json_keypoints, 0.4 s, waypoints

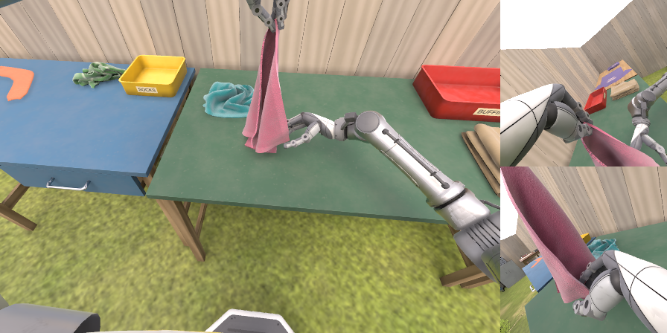R 645 -46 125, -37 81 -46, 91 42 0, 29, tips 15 26 134, 25 70 136, 7 73 135, -11 69 132. L 701 6 422, 15 -41 -90, -33 84 -44, 0, tips 17 -41 135, 25 -54 136, 9 -54 137, -11 -51 132. Base. Head 6 52. Camera 132 7 629, 62 6 -79, 10 -100 0
{"right": {"points": [689.3, -143.2, 179.6, 622.9, -56.4, 124.5, 667.4, -36.0, 124.7], "thumb": [14.6, 26.3, 134.3], "index": [24.7, 70.1, 135.5], "middle": [6.8, 73.1, 135.4], "ring": [-11.2, 68.7, 131.7]}, "left": {"points": [682.2, 54.5, 530.5, 697.4, 14.0, 418.1, 704.1, -2.7, 426.8], "thumb": [16.9, -41.3, 135.3], "index": [25.0, -54.0, 135.6], "middle": [9.0, -54.4, 136.9], "ring": [-11.5, -50.9, 131.7]}, "base": [0.0, 0.0, 0.000], "head": [0.100, 0.899]}

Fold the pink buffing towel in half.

{"right": {"points": [689.3, -143.2, 179.6, 628.9, -53.6, 124.5, 661.4, -38.7, 124.7], "thumb": [16.0, 33.0, 134.1], "index": [24.7, 62.1, 135.6], "middle": [6.8, 64.9, 135.2], "ring": [-11.1, 59.0, 131.7]}, "left": {"points": [682.1, 54.2, 530.7, 697.3, 13.7, 418.3, 704.0, -3.0, 427.0], "thumb": [21.8, -77.0, 118.3], "index": [20.5, -35.2, 127.0], "middle": [5.6, -41.6, 130.1]}, "base": [-0.1, 0.0, 0.000]}
